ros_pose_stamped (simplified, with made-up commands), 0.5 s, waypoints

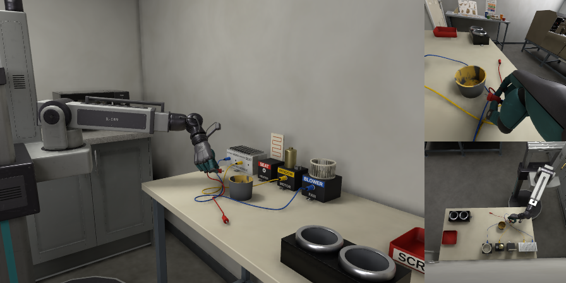R 517 -387 922, 38 -25 -89, -65 -76 -7, 0, tips 18 35 104, 19 59 104, 7 32 70, -8 29 64, -17 31 57. Base. Camera -151 -1325 1297, 55 81 -21, 82 -57 -1
pose: {position: {x: 0.5166, y: -0.3870, z: 0.9217}, orientation: {x: 0.908, y: -0.346, z: 0.230, w: 0.052}}
gripper: {position: 0.0000}
thumb: {thumb_x: 0.0182, thumb_y: 0.0354, thumb_z: 0.1040}
index: {index_x: 0.0187, index_y: 0.0591, index_z: 0.1040}
middle: {middle_x: 0.0066, middle_y: 0.0323, middle_z: 0.0697}
ring: {ring_x: -0.0081, ring_y: 0.0285, ring_z: 0.0641}
little: {little_x: -0.0173, little_y: 0.0307, little_z: 0.0567}
base: {forward: 0.0000, left: 0.0000, turn_left: 0.000}

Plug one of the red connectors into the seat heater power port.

pose: {position: {x: 0.5856, y: -0.3796, z: 0.9122}, orientation: {x: 0.961, y: -0.137, z: 0.238, w: -0.007}}
gripper: {position: 0.0003}
thumb: {thumb_x: 0.0189, thumb_y: 0.0434, thumb_z: 0.0997}
index: {index_x: 0.0207, index_y: 0.0494, index_z: 0.0981}
middle: {middle_x: 0.0066, middle_y: 0.0323, middle_z: 0.0695}
ring: {ring_x: -0.0085, ring_y: 0.0286, ring_z: 0.0624}
little: {little_x: -0.0166, little_y: 0.0308, little_z: 0.0575}
base: {forward: 0.0000, left: 0.0002, turn_left: 0.000}
